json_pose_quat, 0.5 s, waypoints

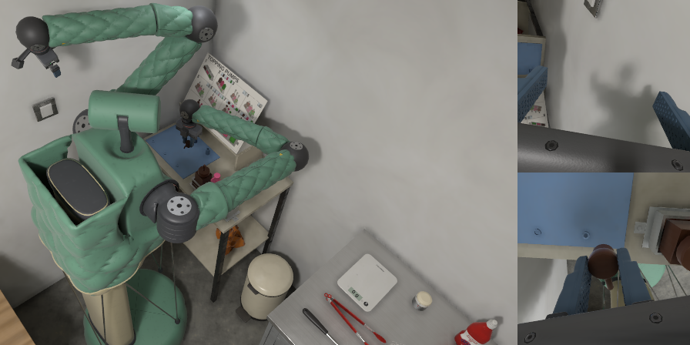R 487 214 183, 1 1 -100, 28 -96 -1, 28. L 8 365 748, 23 51 -83, -12 86 50, 110. Base. Camera -418 -879 1713, 52 38 -76, 72 -68 15
{"right": {"position": [0.487, 0.214, 0.183], "rotation": [0.004, -0.990, -0.142, -0.003], "gripper": 0.028}, "left": {"position": [0.008, 0.365, 0.748], "rotation": [0.129, -0.027, 0.956, 0.263], "gripper": 0.110}, "base": [0.000, 0.000, 0.000]}

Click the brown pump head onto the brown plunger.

{"right": {"position": [0.477, 0.099, 0.196], "rotation": [0.001, -1.000, -0.023, 0.003], "gripper": 0.018}, "left": {"position": [0.008, 0.363, 0.749], "rotation": [0.129, -0.027, 0.956, 0.264]}}
